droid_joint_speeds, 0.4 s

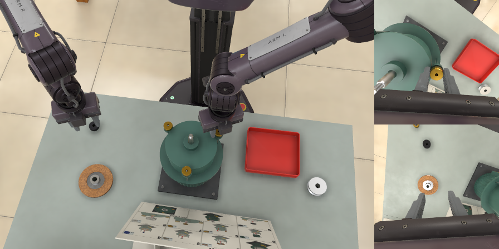R joints 106 55 -117 104 -75 6 114, 470 -285 282, 0 0 -100, -39 92 0, 47. L joints 112 17 -133 111 -50 8 -154, 412 79 231, 0 0 -100, -45 89 0, 26. Torso joints 855. Base. Camera 842 75 1178, -42 -8 -90, -16 99 -2

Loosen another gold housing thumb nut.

[0.00, 0.00, 0.00, 0.00, 0.00, 0.00, 0.00, 0.58, -0.24, 0.18, 0.30, -0.04, -0.33, -0.13, 1.88, 0.88, 0.000, 0.000, 0.000, 0.000]
